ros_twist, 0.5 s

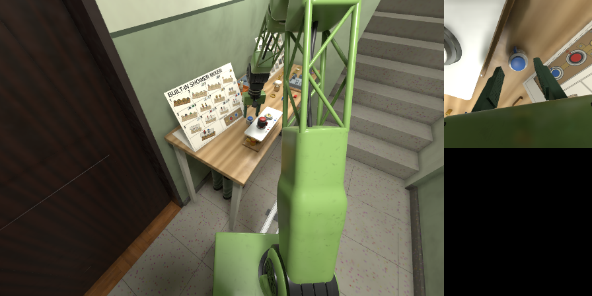R 775 58 50, 0 0 -100, -20 98 0, 58. Camera 18 197 641, 66 2 -75, 3 -100 0

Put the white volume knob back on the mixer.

twist: {linear: {x: 0.001, y: 0.000, z: -0.058}, angular: {x: 0.00, y: 0.00, z: 0.00}}
gripper: {position: 0.058}
